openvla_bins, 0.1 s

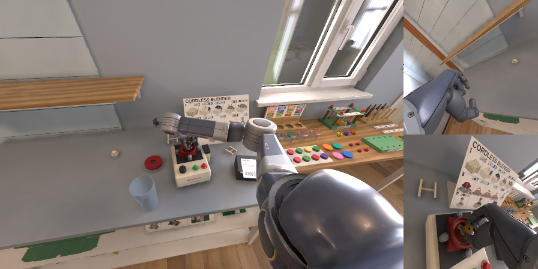R -73 50 735, -1 76 65, 45 -58 68, 16, tips 14 30 124, 24 62 126, 7 61 125, -10 43 56, -22 42 51. L -511 172 296, -21 56 80, 57 74 -36, 15, tips 17 -25 106, 17 -68 108, 6 -44 74, -10 -40 66, -21 -39 59. Base. Head -33 39. Camera 655, 0 -77 -64

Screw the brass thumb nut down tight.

128 127 128 127 126 127 4 127 123 130 128 131 129 128 130 130 128 128 128 128 128 128 128 128 128 128 128 128 41 128 128 128 128 128 128 128 128 128 128 128 128 128 128 128 128 128 128 128 128
